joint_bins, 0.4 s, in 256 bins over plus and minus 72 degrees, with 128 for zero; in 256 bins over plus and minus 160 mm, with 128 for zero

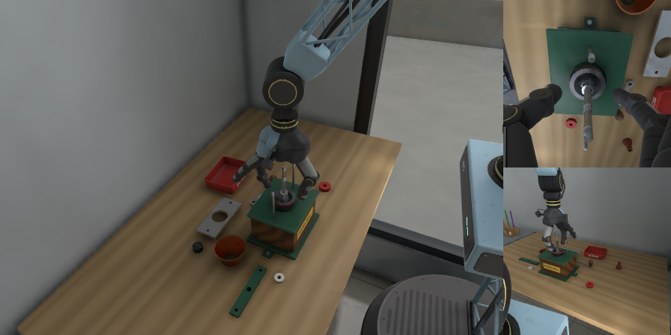R joints -14 20 -1 123 0 37 21, 572 127 156, 0 0 -100, 99 -13 0, 70, tips 0 -47 176, 30 118 162, 0 46 178, -30 118 163. Torso joints 481. Camera 366 763 767, 32 -70 -63, -93 -37 -6

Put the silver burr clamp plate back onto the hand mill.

128 119 128 124 128 141 128 117 128 128 128 128 130 126 128 128 128 128 131 126 128
